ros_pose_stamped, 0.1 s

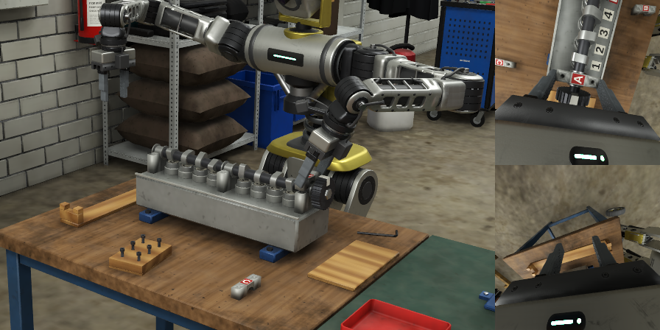R 391 -349 226, 0 0 -100, -100 0 0, 54. L 411 323 176, 5 -40 -91, -99 -13 0, 76. Base. Camera 1742 1293 738, -72 -62 -31, -66 75 4
right_pose: {position: {x: 0.3906, y: -0.3491, z: 0.2257}, orientation: {x: 0.707, y: -0.707, z: 0.000, w: 0.002}}
right_gripper: {position: 0.0544}
left_pose: {position: {x: 0.4106, y: 0.3235, z: 0.1760}, orientation: {x: 0.737, y: -0.643, z: 0.156, w: 0.137}}
left_gripper: {position: 0.0756}
base: {forward: 0.0000, left: 0.0000, turn_left: 0.000}

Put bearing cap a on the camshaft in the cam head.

right_pose: {position: {x: 0.3905, y: -0.3491, z: 0.2257}, orientation: {x: 0.707, y: -0.707, z: 0.000, w: 0.002}}
left_pose: {position: {x: 0.4106, y: 0.3235, z: 0.1680}, orientation: {x: 0.737, y: -0.644, z: 0.156, w: 0.137}}
left_gripper: {position: 0.0696}
